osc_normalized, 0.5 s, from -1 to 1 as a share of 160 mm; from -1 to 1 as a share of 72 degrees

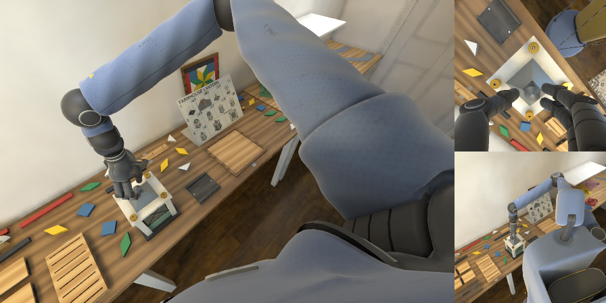R 592 139 257, -1 4 -100, -91 42 3, 40, tips 0 -32 177, 15 30 178, -15 30 178. Base. Camera 129 -34 893, 58 -26 -77, -40 -91 0

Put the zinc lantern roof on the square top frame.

[-0.001, 0.005, 0.507, 0.000, 0.000, 0.000, 0.47, 0.000, 0.000, 0.000, 0.000, 0.000, 0.000, 0.000, 0.000, 0.000, 0.000, 0.000, 0.000]
